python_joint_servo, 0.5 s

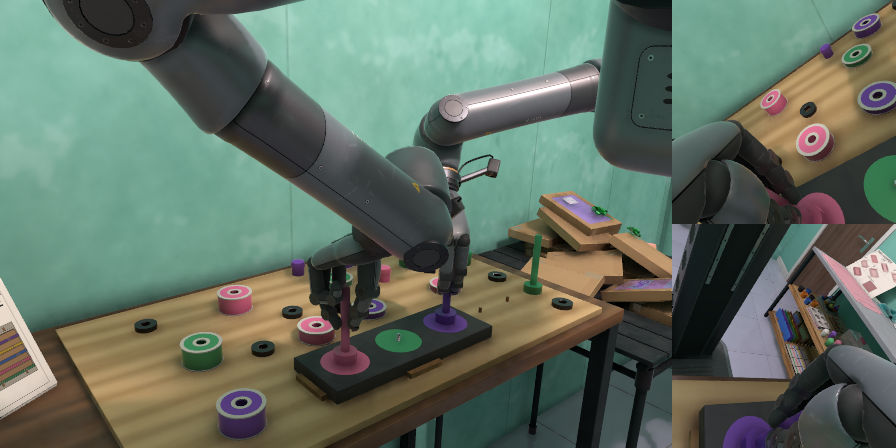R joints 47 51 -67 105 101 -71 -84, 415 -93 99, 0 0 -100, -71 70 0, 1, tips 17 38 123, 24 55 124, 6 56 124, -13 40 64. L joints 71 54 -119 126 10 -71 127, 430 97 99, 0 1 -100, -100 -9 0, 1, tips 17 -38 123, 24 -54 124, 6 -56 125, -13 -40 64. Torso joints 757. Camera -78 562 447, 72 -63 -31, -66 -75 0
right.servo_j([0.815, 0.896, -1.173, 1.826, 1.759, -1.246, -1.464])
right.gripper.move(0.001)
right.move_thumb(0.017, 0.038, 0.123)
right.move_index(0.024, 0.055, 0.124)
right.move_middle(0.006, 0.056, 0.124)
right.move_ring(-0.013, 0.040, 0.064)
left.servo_j([1.242, 0.938, -2.085, 2.206, 0.174, -1.237, 2.216])
left.gripper.move(0.001)
left.move_thumb(0.017, -0.038, 0.123)
left.move_index(0.024, -0.054, 0.124)
left.move_middle(0.006, -0.056, 0.125)
left.move_ring(-0.013, -0.040, 0.064)
torso.move(0.757)

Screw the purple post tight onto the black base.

right.servo_j([0.484, 1.068, -1.045, 2.129, 1.213, -0.791, -0.495])
right.gripper.move(0.000)
right.move_thumb(0.021, 0.068, 0.108)
right.move_index(0.023, 0.041, 0.118)
right.move_middle(0.006, 0.043, 0.117)
right.move_ring(-0.013, 0.041, 0.059)
left.servo_j([1.364, 1.110, -2.240, 2.092, -0.213, -0.490, 1.825])
left.gripper.move(0.000)
left.move_thumb(0.021, -0.067, 0.110)
left.move_index(0.023, -0.041, 0.118)
left.move_middle(0.006, -0.039, 0.116)
left.move_ring(-0.013, -0.041, 0.058)
